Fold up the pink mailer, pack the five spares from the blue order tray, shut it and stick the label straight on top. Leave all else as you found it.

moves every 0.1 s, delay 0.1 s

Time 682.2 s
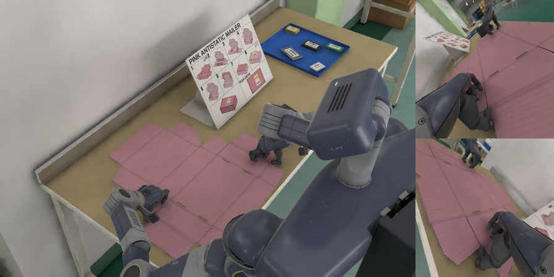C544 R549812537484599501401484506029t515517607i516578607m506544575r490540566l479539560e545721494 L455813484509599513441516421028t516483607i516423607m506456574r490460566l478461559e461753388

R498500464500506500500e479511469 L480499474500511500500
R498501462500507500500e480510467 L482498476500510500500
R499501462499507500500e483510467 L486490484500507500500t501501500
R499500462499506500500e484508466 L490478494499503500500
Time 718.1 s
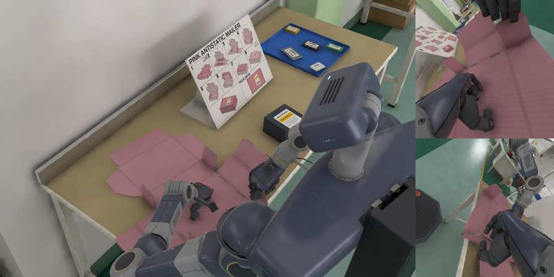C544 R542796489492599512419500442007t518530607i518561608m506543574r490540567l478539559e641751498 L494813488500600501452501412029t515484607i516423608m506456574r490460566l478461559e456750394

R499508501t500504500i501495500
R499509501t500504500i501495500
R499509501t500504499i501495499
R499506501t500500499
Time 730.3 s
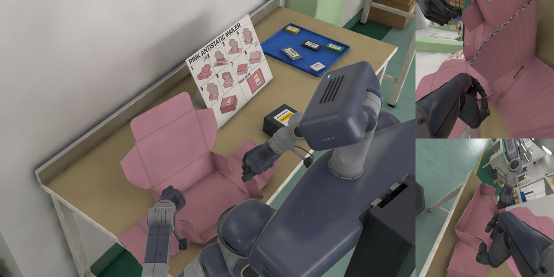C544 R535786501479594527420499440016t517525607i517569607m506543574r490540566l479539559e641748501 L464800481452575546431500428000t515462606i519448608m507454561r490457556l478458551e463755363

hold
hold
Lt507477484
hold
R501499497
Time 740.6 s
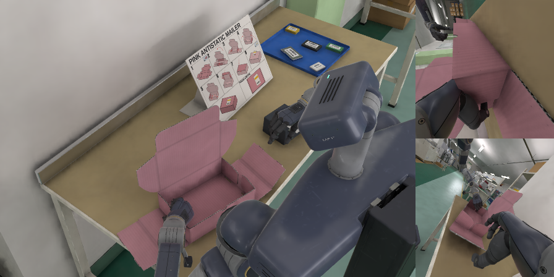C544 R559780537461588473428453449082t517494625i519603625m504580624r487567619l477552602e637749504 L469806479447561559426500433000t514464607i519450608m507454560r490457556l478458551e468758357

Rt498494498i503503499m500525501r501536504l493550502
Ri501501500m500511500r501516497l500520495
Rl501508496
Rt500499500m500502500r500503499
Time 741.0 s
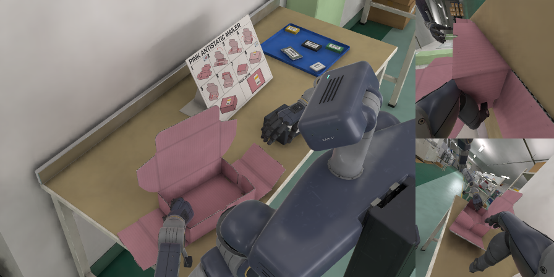C544 R559780537461588473428453449096t515488623i521604625m504606626r487606622l472601604e637749504 L469806479447561559426500433000t514464607i519450608m507454560r490457556l478458551e468758357

R503504499500503500500t500513502i500493501m500492500r500493500l500494503
R511513497500511500500t500518502i500488501m500488500r500488500l500491504
R518520496499517501500t500515501i500490500m500489500r500488500l500491504
R520522496499518502500t500509500i500494499m500489500r500488500l501492503
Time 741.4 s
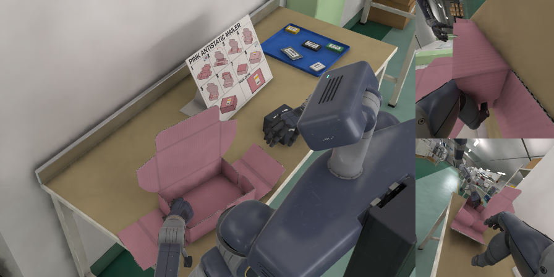C544 R564785537457588478422452460074t515504625i521592626m504595626r487595622l472594607e641754495 L469806479447561559426500433000t514464607i519450608m507454560r490457556l478458551e468758357

R518524496500517501500t500510500i500493499m500488500r500488500l500489502e512519462
R514526495500516499500t500511500i500490500m500488500r500488500l500491501e508516465
R508528494501511496500t500503500i500490500m500489500r500490500e503513473
R500529494502505493500t500502500i500495500m500495500r500495500l500496500e499508487
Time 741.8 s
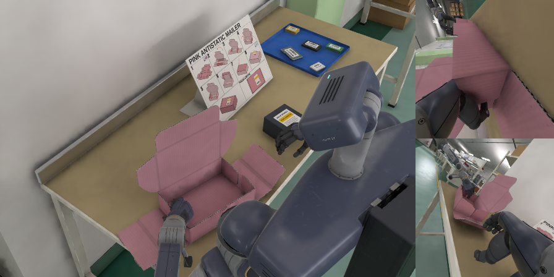C544 R570798535456589490413454479051t515514625i521581626m504579626r487579622l472583609e644761481 L469806479447561559426500433000t514464607i519450608m507454560r490457556l478458551e468758357

R491524493501501493500t500502500i500496500m500496500r500497500
R482513488501499497500i500496500
R476504484500498501500t500501499i500498499
R475500483499498503500t501510498i500493499m500497499
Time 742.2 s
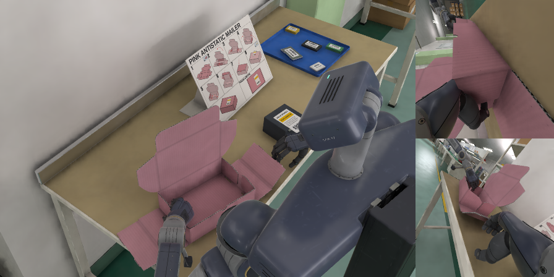C544 R562803530458590489412457478045t515516624i521577625m504577626r487578622l472580609e642764478 L469806479447561558426500433000t514464607i519450608m507454560r490457556l478458551e468758357

R476498484498497506500t500501500i500499500m500500499e493508497
R478495487497496512500i500501500m500501500e490508499
R480493489496494515500
R481493490495494517500m500502501
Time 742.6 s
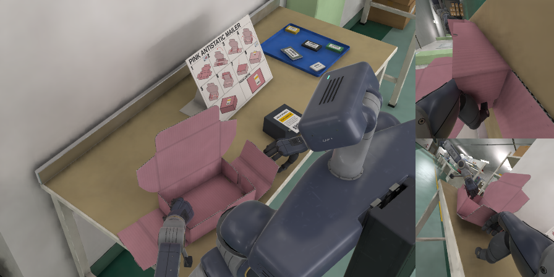C544 R553801524444581481423441475044t515517625i521577625m504576625r487577622l472580609e638768477 L470806479447562558426500433000t514464607i519450608m507454560r490457556l478458551e468758357

R480493490495494516500
R479491490495493514500
R477490489496492512500
R475489488497492508500i500501501m500499500e489501512
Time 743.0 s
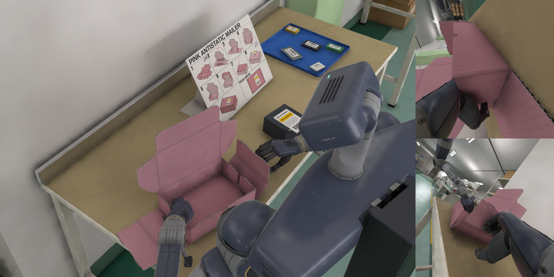C544 R543796519432566469440425473044t515517625i521575625m504578626r487577622l472580609e630771480 L470806479447562558426500433000t514464607i519450608m507454560r490457556l478458551e468758357

R474488487499492504500e492498514
R474487487500492501500i500502501e493496515
R474487487502493497500
R475488487504493493500i500503500
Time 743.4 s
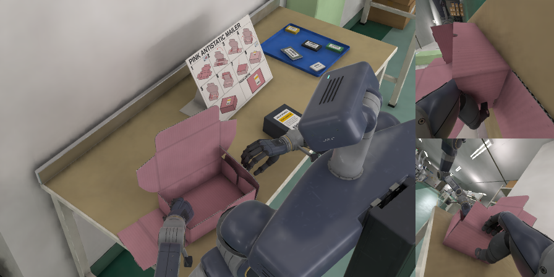C544 R533791514435566462443425466044t515517625i521576626m504577626r487577622l472580609e627769487 L470806479447562558426500433000t514464607i519450608m507454560r490457556l478458551e468758357

R478491488506494490500
R482497489508496487500
R485502490510497485500e502486518
R488505491510498484500m500502500e502484519
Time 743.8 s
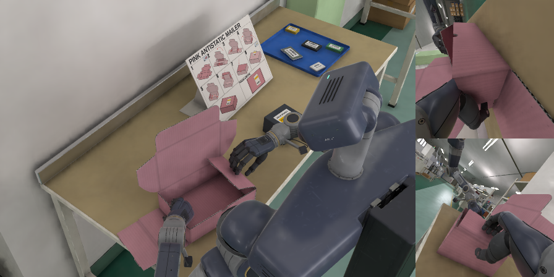C544 R526790509452581466434441454044t515517625i521578626m504575625r487577622l472580609e626764495 L470806479447562558426500433000t514464607i519450608m507454560r490457556l478458551e468758357

R491508493510500484500i500499500e501485517
R493510494511500485500m500502501e500485517
R494513496511500485500m500502501
R495516496510500484500
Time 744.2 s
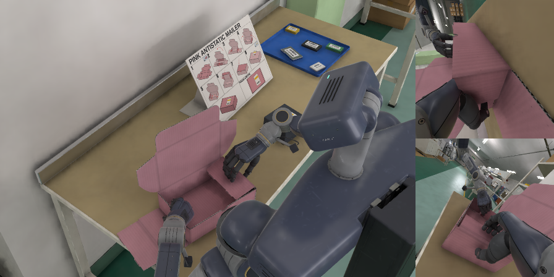C544 R524795507472594480423466446046t515517625i521577626m504578625r487577622l472580609e625758503 L470806479447562558426500433000t514464607i519450608m507454560r490457556l478458551e468758357

R497514497508500487500
R499508499505500494500m500499500
Ri500499500
Rm500498500
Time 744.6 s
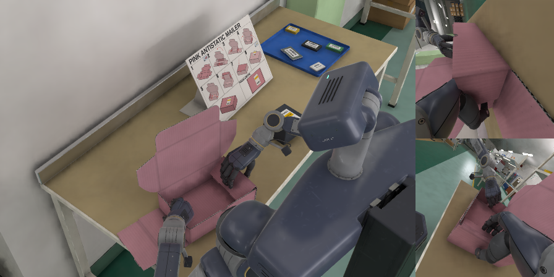C544 R523799507483598488420479443046t515517625i521577626m504578625r487577622l472580609e623755507 L469806479447562558426500433000t514464607i519450608m507454560r490457556l478458551e468758357

hold
hold
hold
R501503498496502491500t500505500r500495500l500496500
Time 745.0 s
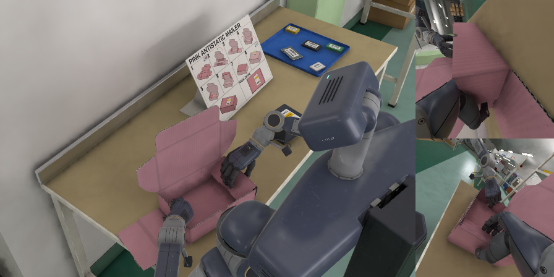C544 R523798507483598488420479443045t515517625i521577626m504577625r487577622l472580609e624755506 L469806479447562558426500433000t514464607i519450608m507454560r490457556l478458551e468758357

R504505496492503483500
R506506495490502482500t500505500r500495500l500496500e485486517
R508506494489501485500t501507498i500495499m500497499r500499500l500496500e487489513
R509505494489501487500t501507498i500494499m500497499r501498500l500496500
